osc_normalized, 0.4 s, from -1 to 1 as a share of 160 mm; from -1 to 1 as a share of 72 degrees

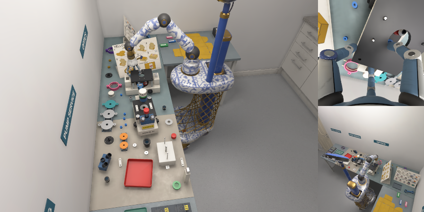R 531 -53 962, -7 4 -100, 5 100 4, 75, tips 0 -43 146, 42 25 147, -38 23 146. Base. Camera 508 1347 2093, -9 -66 -75, -99 13 0

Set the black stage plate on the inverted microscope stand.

[-0.002, 0.001, -0.005, 0.000, 0.000, 0.000, 0.16, 0.000, 0.000, 0.000, 0.000, 0.000, 0.000, 0.000, 0.000, 0.000, 0.000, 0.000, 0.000]
